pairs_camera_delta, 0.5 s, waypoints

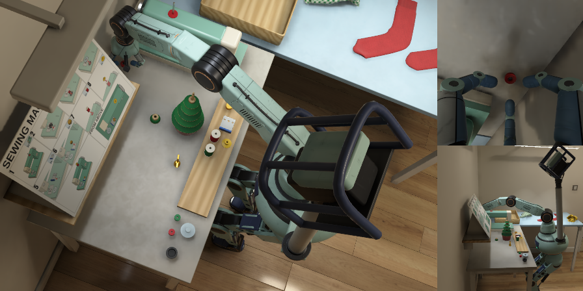R -328 -298 1767, -19 30 93, -90 -43 -5, 47, tips 0 -31 133, 27 15 133, -27 16 133. Base. Camera 1637, 14 -33 -93

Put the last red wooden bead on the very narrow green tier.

position x=-9 y=+8 z=+25 rotation rx=+0.2 ry=-0.1 rz=+0.0 grip=+1 thumb thumb_x=+0 thumb_y=-1 thumb_z=+1 index index_x=+1 index_y=+1 index_z=+0 middle middle_x=-1 middle_y=+1 middle_z=+0
